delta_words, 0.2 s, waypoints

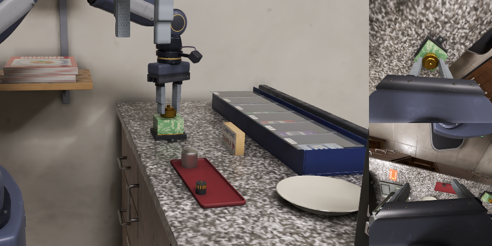R -59 39 659, 0 100 0, -52 0 85, 110. L -35 271 1225, 0 100 1, -71 0 -71, 42. Camera 348, 1 25 97, 100 -3 0

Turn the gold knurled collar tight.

R right 0 tipaway 0 L down 1 cw 11 close 10
